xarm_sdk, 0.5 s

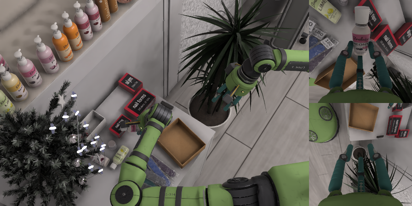R 421 155 923, -2 36 -93, 22 91 35, 43. L 448 438 753, 30 27 -91, 80 45 40, 40. Camera -92 440 1891, 49 -5 -87, -15 -99 -3
right.set_servo_cartesian([420.7, 155.3, 922.7, 159.5, -5.4, 168.7])
right.set_gripper_position(355)
left.set_servo_cartesian([448.3, 438.4, 753.5, 156.5, -4.7, 121.3])
left.set_gripper_position(337)

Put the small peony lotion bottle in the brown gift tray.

right.set_servo_cartesian([410.7, 222.4, 895.0, 149.9, -9.3, 164.7])
left.set_servo_cartesian([432.4, 432.0, 768.2, 148.3, -18.3, 103.3])
left.set_gripper_position(245)
